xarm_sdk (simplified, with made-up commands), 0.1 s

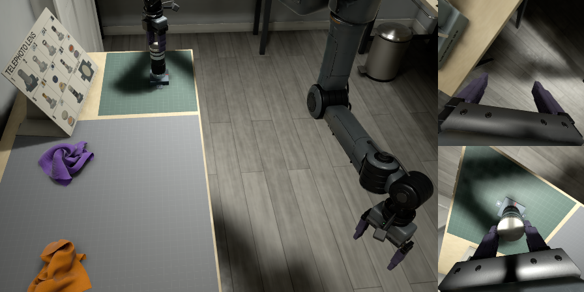R 292 -419 161, -1 0 -100, -27 96 0, 54. L 152 622 127, 12 4 -99, 12 -99 -3, 94. Base. Camera 773 876 1008, -36 -60 -71, -87 49 4
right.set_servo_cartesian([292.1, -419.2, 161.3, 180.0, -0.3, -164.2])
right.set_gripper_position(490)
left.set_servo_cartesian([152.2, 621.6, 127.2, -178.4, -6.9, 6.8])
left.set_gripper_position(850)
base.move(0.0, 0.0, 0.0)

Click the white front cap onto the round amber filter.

right.set_servo_cartesian([292.1, -419.2, 156.3, 179.9, -0.5, -164.2])
right.set_gripper_position(400)
left.set_servo_cartesian([152.3, 621.6, 127.2, -178.5, -6.9, 6.8])
base.move(0.0, -0.1, 0.0)
